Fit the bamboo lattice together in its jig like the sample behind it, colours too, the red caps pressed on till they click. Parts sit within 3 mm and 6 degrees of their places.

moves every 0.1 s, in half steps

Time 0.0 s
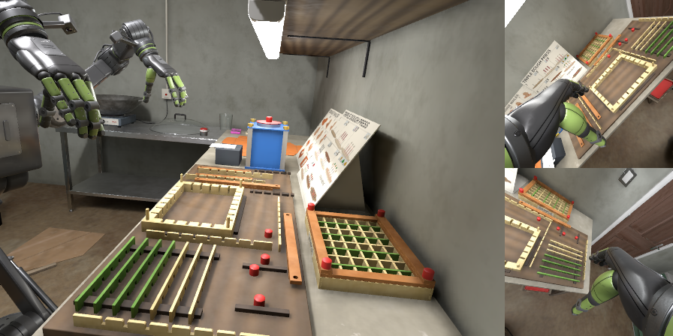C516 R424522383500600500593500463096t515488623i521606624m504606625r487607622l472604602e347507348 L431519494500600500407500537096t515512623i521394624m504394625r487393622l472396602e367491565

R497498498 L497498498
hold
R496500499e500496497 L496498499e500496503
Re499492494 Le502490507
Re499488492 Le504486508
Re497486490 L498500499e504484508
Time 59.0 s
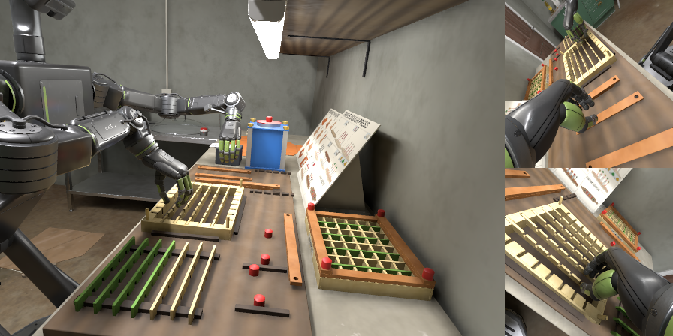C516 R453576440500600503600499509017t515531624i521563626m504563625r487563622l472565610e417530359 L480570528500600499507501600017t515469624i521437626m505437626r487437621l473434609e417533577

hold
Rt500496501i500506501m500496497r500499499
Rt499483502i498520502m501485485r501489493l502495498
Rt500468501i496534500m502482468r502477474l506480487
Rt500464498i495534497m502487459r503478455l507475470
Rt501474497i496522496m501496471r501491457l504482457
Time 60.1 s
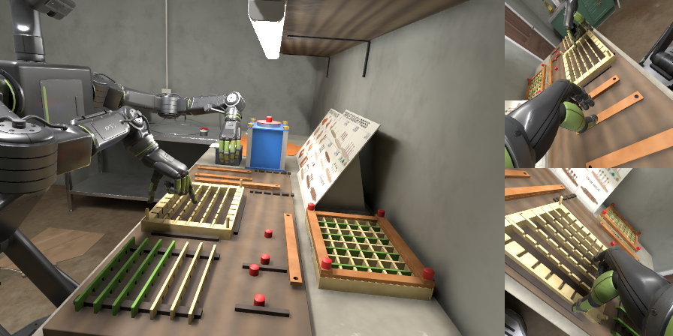C516 R453576440500600503600499509063t515494624i515601625m506543574r490540567l478539561e417530359 L480570528500600499507501600017t515469624i521437626m505437626r487437621l473434609e417533577

R500472477t500515501i500488501
R502460463500504500500t500512500i500491500
R503458448500506500500t500513500i500490500
R502470433500508500500t500513500i500489500
R504486421500508500500t500512500i500490500e444482448
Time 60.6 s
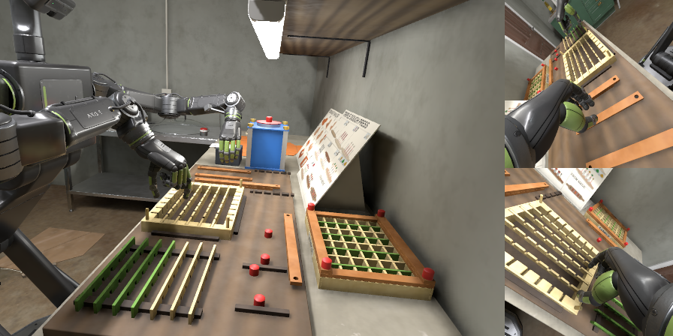C516 R455568426500600502600499503032t515516625i515582626m506543574r490540566l478539560e410525351 L480570528500600499507501600017t515469624i521437626m505437626r487437621l473434609e417533577

R506498415499510502500t500509500i500489500
R505504414499510502500t500508500i500488500
R506512415498510499500t500509500i500487500
R507518418498510499500t500500499i500497499
R505522420500508500500t500506498i500492498m500500499r500501499l501501499
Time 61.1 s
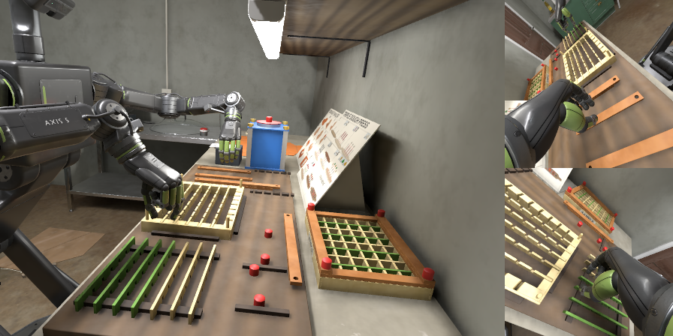C516 R457571403500600502600500494015t515526624i516568625m506543574r490540566l478539560e393524338 L480570528500600499507501600017t515469624i521437626m505437626r487437621l473434609e417533577

R504520418500508500500t499500500i500497500m500501500r500501500l501500500
R505520417497510500500t500505499i500494499m500500499l501500499
R505520420497510500500t501507499i501492498m500500497r500500497l500500497
R505520427500508500500t500502500i500498500m500500501r500500501l500500501
R504516434500508500500r500500501l500500501
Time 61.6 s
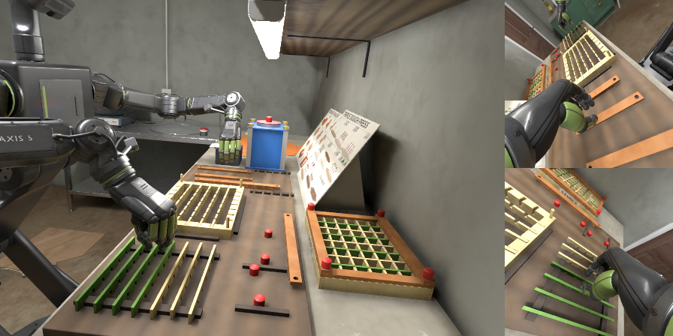C516 R459577382500600501599500486005t516532623i516561624m506543573r490540565l479539559e378523332 L480570528500600499507501600017t515469624i521437626m505437626r487437621l473434609e417533577

R504512447t499498501r500500502
R503508461498504499500t500502500i500498500
R500504477498504499500t500499500i500501500 L497498500
R499502489t500503499i500497499m500500499
Rt499499501i499502501m501500500
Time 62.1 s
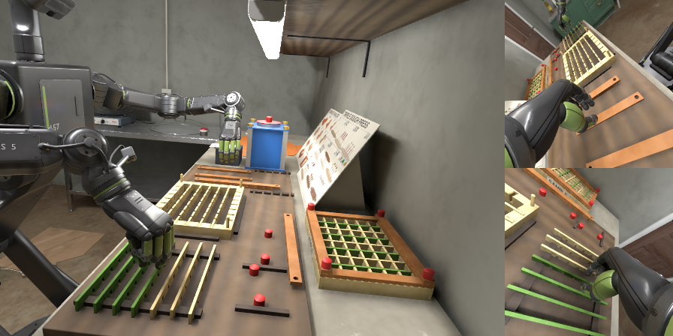C516 R460579374500600500599500483005t515532623i516561625m506544574r490540566l479539559e373523331 L480570528501600499507501600017t515469624i521437626m505437626r487437621l473434609e417533577

Rt500499501m500500501
Rm500500501
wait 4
R499498502
hold
hold
R502516501t500506500i501493500
R504534501e509506502
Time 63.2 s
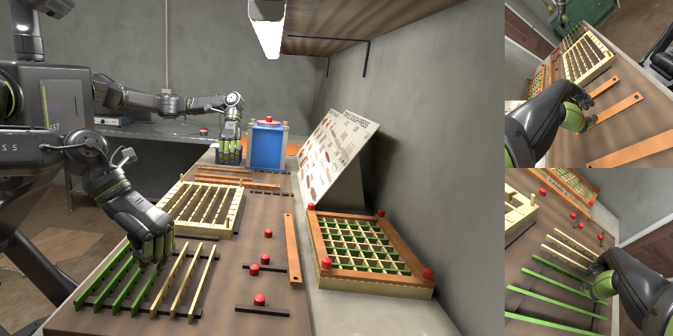C516 R460581374500600500598500483006t515532625i515562626m506544575r490540566l479539559e374524331 L480570528501600499507501600017t515469624i521437626m505437626r487437621l473434609e417533577

R503528500t500506500i501492500e509502502
R500510500t500505500i501492499
Rt500505500
R497498500t500502499
R497500500t500506497i501492497m500500498r500500499l500500499
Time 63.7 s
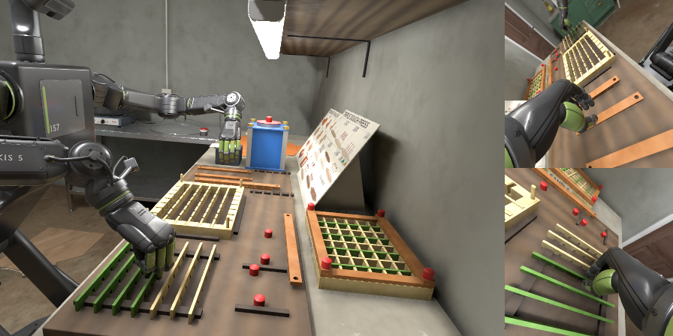C516 R461585374500600500598500483000t515538625i516554626m506544575r490540566l479539559e375524332 L480570528500600499507501600017t515469624i521437626m505437626r487437621l473434609e417533577

Rt501510496i502488496m500500497r500500497l501500497
R499494502t501512496i502487495m500500497
R497484500m500500497r500500497l501501497
R497470500m500500497r500500497
R497464500m500500497l500500498
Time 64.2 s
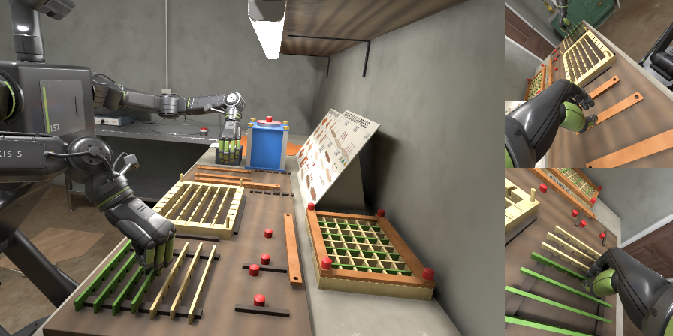C516 R461582374500600500599500483000t515538624i516553626m506544570r490540562l479540555e375523332 L480570528500600499507501600017t515469624i521437626m505437626r487437621l473434609e417533577

R499474502m500500497r500500497l500500498
hold
Rm500500497r500501497l500501498
hold
R499496502500498500500m500500497r500501498l500501498
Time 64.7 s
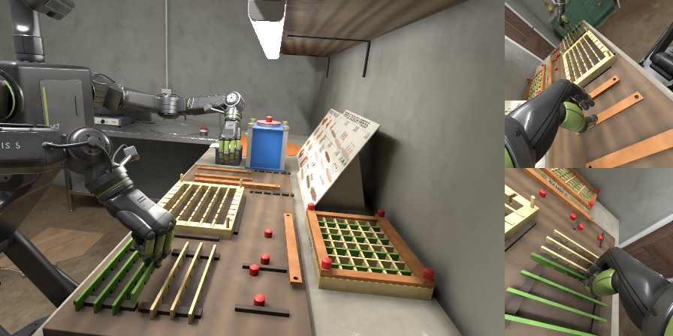C516 R461579374500600500599500483000t515538624i516553626m506544566r490541558l478540552e374523331 L480570528500600499507501600017t515469624i521437626m505437626r487437621l473434609e417533577

R500486513500488500500
R503474528500476500500
R508470547500462500500t502511496m500501499r499501499l500501499
R512470566501450498500
R514468575500440497500
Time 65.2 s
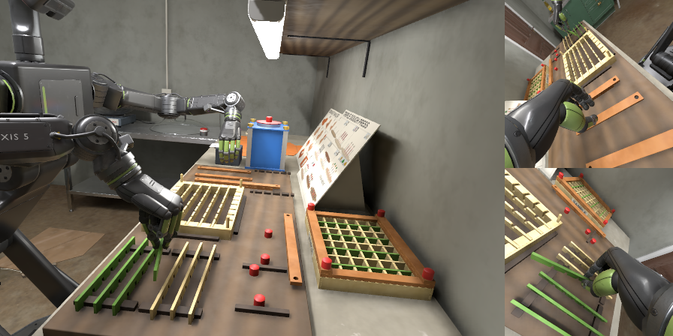C516 R463573384500600500599500511000t515538624i516553626m506545563r490542556l478542551e378522332 L480570528501600499507501600017t515469624i521437626m505437626r487437621l473434609e417533577

R513466580500436497500
R513466580501434498500
R513470580501434498500e558490523
R515484581500434497500
R515496581500434497500
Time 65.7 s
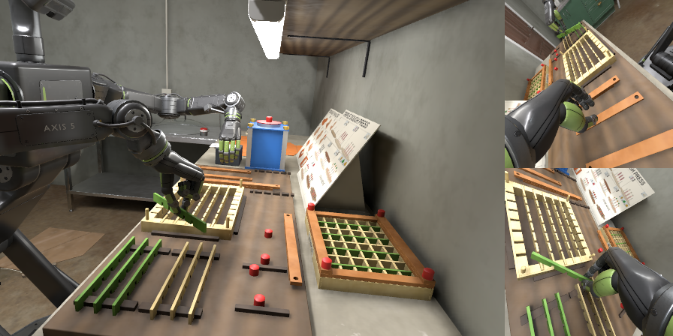C516 R467566406502600501574498567000t515538624i516553626m506545563r490542556l478542551e392521338 L480570528500600499507501600017t515469624i521437626m505437626r487437621l473434609e417533577

R513504580501434498500
R513506577502436497500
R512508571502440497500
R508514563501448498500
R506526541501466498500
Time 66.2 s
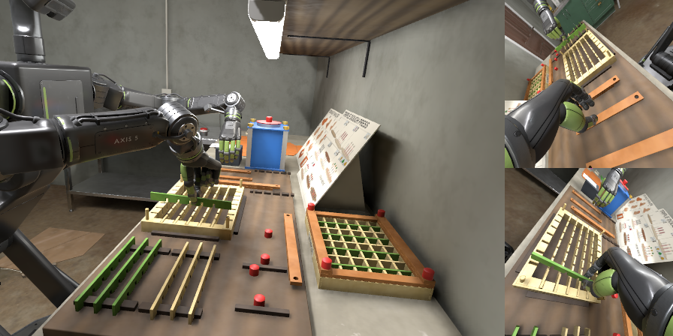C516 R471568427502600504526496596000t515538624i516553626m506545563r490542556l478542551e410526351 L480570528501600499507501600017t515469624i521437626m505437626r487437621l473434609e417533577

R502538517501484498500
R498530503
R497516498500498500500
hold
R498500499
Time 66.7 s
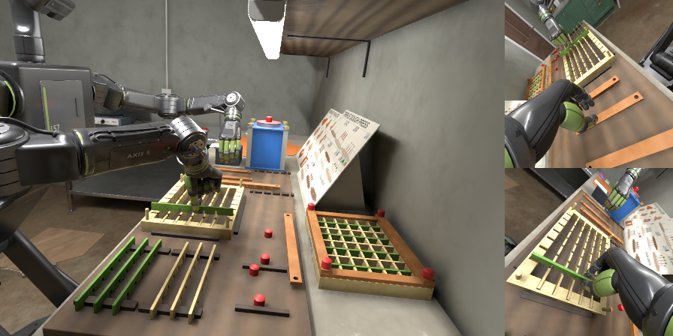C516 R471575430502600504518496598000t515538624i516553626m506545563r490542556l478542551e412530353 L480570528501600499507501600017t515469624i521437626m505437626r487437621l473434609e417533577

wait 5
R497498498
hold
R497498498
hold
hold
R499502502
R498508503
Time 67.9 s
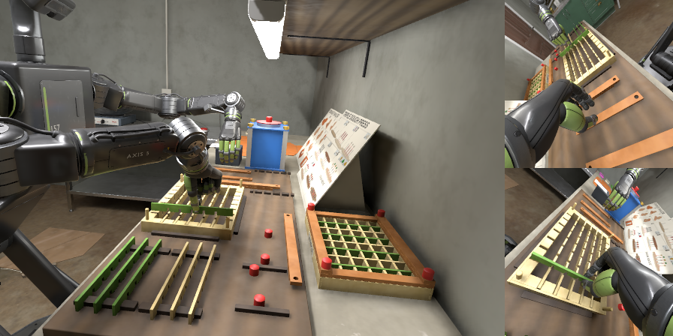C516 R471575430502600504518496598000t515538624i516553626m506545563r490542556l478542551e412530353 L480570528500600499507501600017t515469624i521437626m505437626r487437621l473434609e417533577

R495512503
R495512503
R497510500
R498506499500500503500
R498504496501500506500
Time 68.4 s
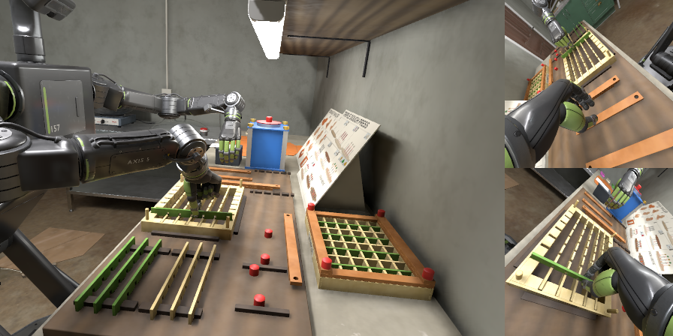C516 R471579430501600504518496598000t515538624i516553626m506545563r490542556l478542551e412531354 L480570528501600499507501600017t515469624i521437626m505437626r487437621l473434609e417533577

R500504497501500506500
R500508497e503500505
R498512499e502502504
R497508500e502498501
Re502500501
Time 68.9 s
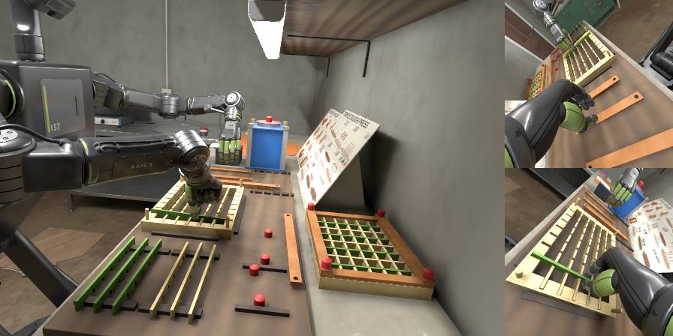C516 R471581430499600504518496598000t515538624i516553626m506545563r490542556l478542551e413532354 L480570528500600499507501600017t515469624i521437626m505437626r487437621l473434609e417533577

R498496499
hold
Rt502509497i502492497r500501500
R498502499t500503499i500497499
R498504499t500499500i500501500r500499500
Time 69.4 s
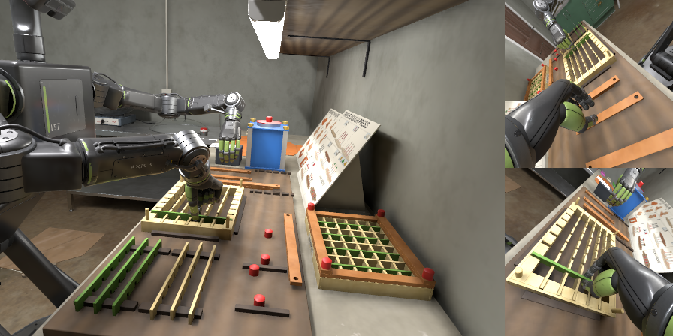C516 R471581430499600504518496598000t515538624i517554626m506545563r490543556l478542551e413532355 L480570528501600499507501600017t515469624i521437626m505437626r487437621l473434609e417532577

R498504499t500497500i499503500r500499500
Rt500495500i499505500
R497484500t500492500i499510499m500500502r500499504l501498504
R498468496500502497500t500495500i499507499m500499507l500499503
R499464482500512497500t500498500m500499505r500499507l501498505
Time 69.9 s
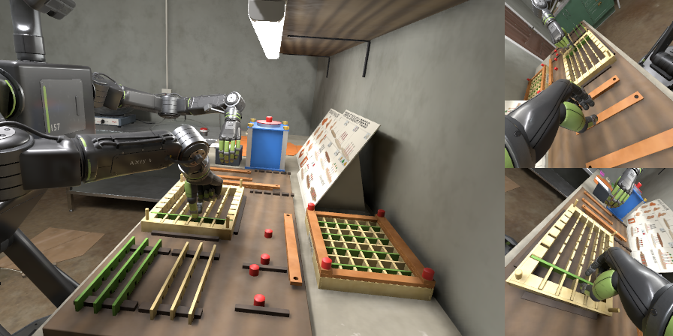C516 R471578430500600504520496598008t515530624i515563625m507544568r490541560l478540554e412531354 L480570528500600499507501600017t515469624i521437626m505437626r487437621l473434609e417532577

R499472463500528500500t500501500i500501500l500499503
R501484442500544500500m500499504r500500504
R503494423499558502500l500500502
R503498413499566502500r500500502
R506498410497570500500m500500502l501500502e441480458
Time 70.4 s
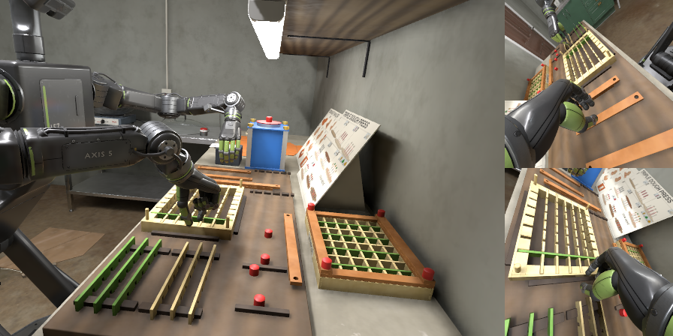C516 R473576410501600503565497576007t515531624i515563625m507543572r490540565l478539558e400527343 L480570528500600499507501600017t515469624i521437626m505437626r487437621l473434609e417532577

R504500408497572500500m500501502e448480466
R504502408499574502500l501500501e451486471
R506504410499572502500l500500501e462492480
R506504410499572502500
R505506417500568500500
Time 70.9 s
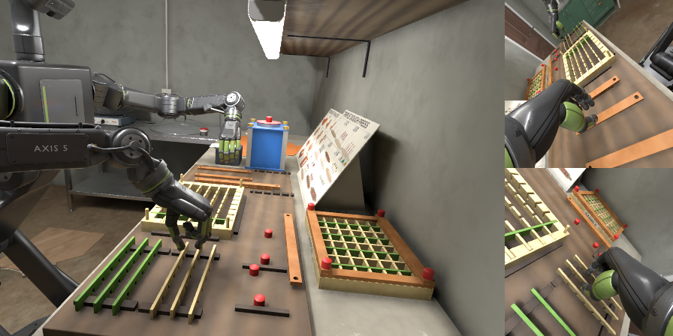C516 R475577385500600501598499518008t515531624i515563625m507543574r490540566l478539559e388523336 L480570528500600499507501600017t515469624i521437626m505437626r487437621l473434609e417533577

R503504426500560500500
R503506441499546502500
R502506456499536502500
R500504474500522500500
R499502489498510499500
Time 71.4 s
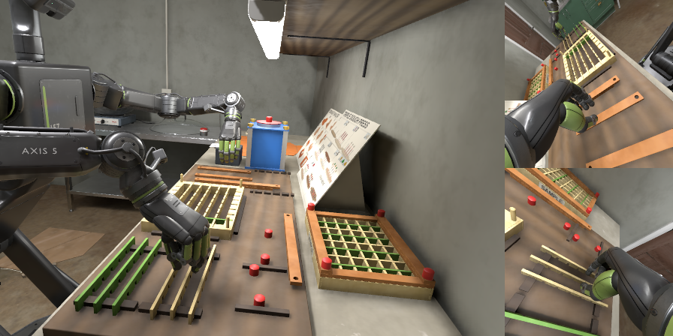C516 R476579373500600501599500483008t515531624i515563625m507543574r490540566l478539559e385524335 L480570528500600499507501600017t515469624i521437626m505437626r487437621l473434609e417533577

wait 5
R499498502
hold
R499498502
hold
hold
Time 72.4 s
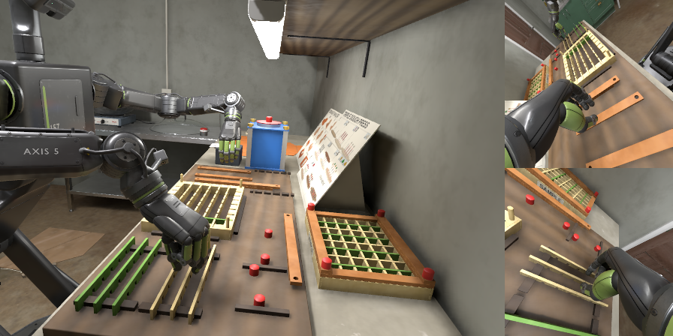C516 R476579373501600500599500483008t515531624i515563625m507543574r490540566l478539559e385524335 L480570528500600499507501600017t515469624i521437626m505437626r487437621l473434609e417533577

R498516506t500504500i500497500
R498534509
R498528506t500504500i500496500
R499510502t500504500i501496500
Rt500504500
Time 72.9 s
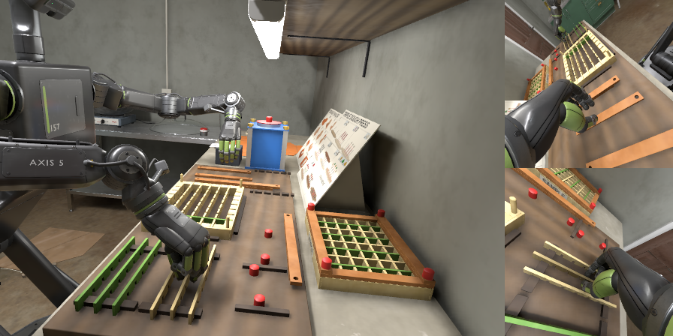C516 R476585374500600501599500483000t515536624i516558625m507544574r490540566l478539559e386526336 L480570528500600499507501600017t515469624i521437626m505437626r487437621l473434609e417533577

R498498499t500504500i501496500
Rt500504500i500496500
Rt500504500
R497492500t500502499i500498499
R497484500t501506497i501494497m500500498r500500498l501500499
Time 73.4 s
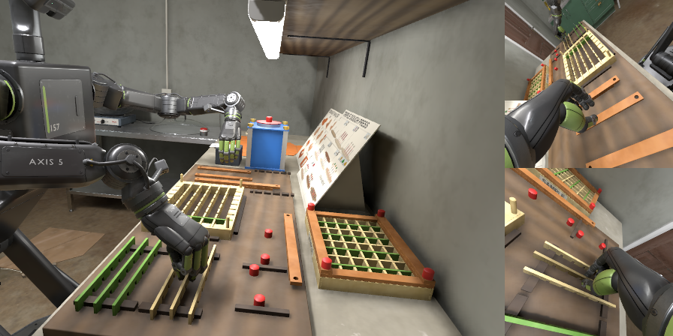C516 R476584374500600500599500483000t515539624i516556625m507544574r490540566l478539559e386526336 L480570528500600499507501600017t515469624i521437626m505437626r487437621l473434609e417533577

R497472500t501510496i502490496m500500497r500500497l501500497
R497466500m500500497r500500497
R499476502502500501500m500500497r500500497l501500497
R500490500m500500497r500500497
Rm500500497r500500497l500500498
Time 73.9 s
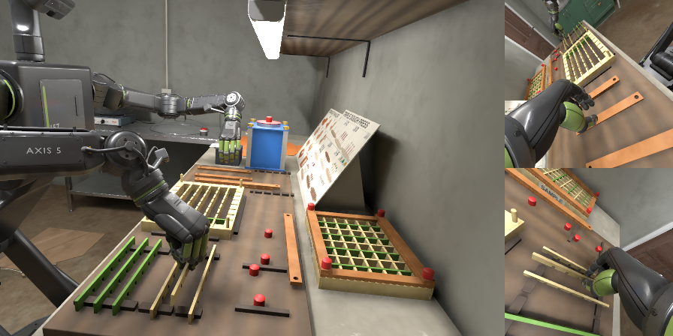C516 R476579374500600501599500483000t515540624i517555625m507544569r490540561l479539555e386524335 L480570528501600499507501600017t515469624i521437626m505437626r487437621l473434609e417533577

Rm500500497r500500497l500500498
R498496503
R497482513500492500500m500500497r500501497l500501498
R496470527498480499500
R494468549500464497500m500500497l500501498e510484503
